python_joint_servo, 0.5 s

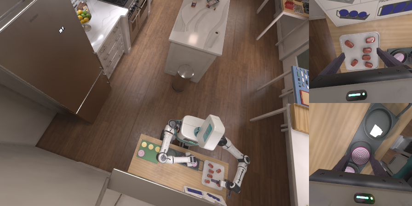R joints 89 7 -102 113 -95 79 -2, 292 27 148, 0 0 -100, -94 -33 0, 74. L joints 43 67 -32 107 78 -107 31, 410 398 213, 0 0 -100, 3 -100 0, 128. Torso joints 375. Base. Camera 397 -417 1704, -38 -4 -92, -28 96 8
right.servo_j([1.562, 0.122, -1.778, 1.980, -1.659, 1.385, -0.042])
right.gripper.move(0.074)
left.servo_j([0.743, 1.174, -0.551, 1.876, 1.357, -1.870, 0.540])
left.gripper.move(0.128)
torso.move(0.375)
base.move(0.000, 0.000, 0.000)

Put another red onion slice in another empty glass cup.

right.servo_j([1.555, 0.120, -1.790, 1.982, -1.678, 1.378, -0.034])
right.gripper.move(0.089)
